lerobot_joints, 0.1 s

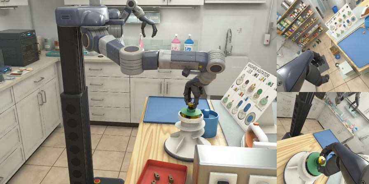R joints 45 83 -82 42 113 -106 -113, 519 -336 221, 0 1 -100, -41 91 1, 29, tips 16 25 125, 24 68 126, 7 69 125, -10 40 66, -21 39 60. L joints 104 73 -34 116 94 -110 5, 282 421 406, 0 0 -100, -100 0 0, 40, tips 15 -19 124, 21 -74 125, 4 -75 125, -12 -75 122, -27 -77 109. Torso joints 746. Base. Camera 399 -1359 635, -10 94 -34, 99 10 0
{"right_j1.pos": 45.2, "right_j2.pos": 82.7, "right_j3.pos": -82.0, "right_j4.pos": 41.8, "right_j5.pos": 113.3, "right_j6.pos": -106.4, "right_j7.pos": -113.5, "right_grip.pos": 30, "right_thumb_x.pos": 15.5, "right_thumb_y.pos": 24.9, "right_thumb_z.pos": 124.7, "right_index_x.pos": 23.6, "right_index_y.pos": 68.3, "right_index_z.pos": 125.7, "right_middle_x.pos": 6.6, "right_middle_y.pos": 68.7, "right_middle_z.pos": 125.2, "right_ring_x.pos": -10.1, "right_ring_y.pos": 40.5, "right_ring_z.pos": 66.2, "right_little_x.pos": -21.2, "right_little_y.pos": 38.8, "right_little_z.pos": 59.7, "left_j1.pos": 103.7, "left_j2.pos": 73.3, "left_j3.pos": -34.4, "left_j4.pos": 116.5, "left_j5.pos": 94.0, "left_j6.pos": -109.7, "left_j7.pos": 5.3, "left_grip.pos": 42, "left_thumb_x.pos": 15.2, "left_thumb_y.pos": -19.5, "left_thumb_z.pos": 123.9, "left_index_x.pos": 21.0, "left_index_y.pos": -74.2, "left_index_z.pos": 125.1, "left_middle_x.pos": 4.1, "left_middle_y.pos": -74.6, "left_middle_z.pos": 125.2, "left_ring_x.pos": -12.4, "left_ring_y.pos": -74.9, "left_ring_z.pos": 121.7, "left_little_x.pos": -27.4, "left_little_y.pos": -77.3, "left_little_z.pos": 109.5, "t1.pos": 745.8, "forward.pos": 0.0, "left.pos": 0.0, "turn_left.pos": 0.0}

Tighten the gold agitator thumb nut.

{"right_j1.pos": 43.1, "right_j2.pos": 83.3, "right_j3.pos": -82.5, "right_j4.pos": 39.4, "right_j5.pos": 111.9, "right_j6.pos": -109.2, "right_j7.pos": -118.6, "right_grip.pos": 11, "right_thumb_x.pos": 14.5, "right_thumb_y.pos": 29.9, "right_thumb_z.pos": 124.7, "right_index_x.pos": 23.6, "right_index_y.pos": 63.3, "right_index_z.pos": 125.7, "right_middle_x.pos": 6.6, "right_middle_y.pos": 63.7, "right_middle_z.pos": 125.2, "right_ring_x.pos": -10.5, "right_ring_y.pos": 40.6, "right_ring_z.pos": 65.8, "right_little_x.pos": -20.5, "right_little_y.pos": 38.9, "right_little_z.pos": 59.0, "left_j1.pos": 103.8, "left_j2.pos": 73.4, "left_j3.pos": -34.3, "left_j4.pos": 116.5, "left_j5.pos": 94.1, "left_j6.pos": -109.8, "left_j7.pos": 5.4, "left_grip.pos": 42, "left_thumb_x.pos": 15.3, "left_thumb_y.pos": -19.2, "left_thumb_z.pos": 124.0, "left_index_x.pos": 21.0, "left_index_y.pos": -73.4, "left_index_z.pos": 125.4, "left_middle_x.pos": 4.1, "left_middle_y.pos": -75.2, "left_middle_z.pos": 124.9, "left_ring_x.pos": -12.4, "left_ring_y.pos": -74.7, "left_ring_z.pos": 121.7, "left_little_x.pos": -27.2, "left_little_y.pos": -77.7, "left_little_z.pos": 109.4, "t1.pos": 745.9, "forward.pos": -0.1, "left.pos": -0.1, "turn_left.pos": 0.0}
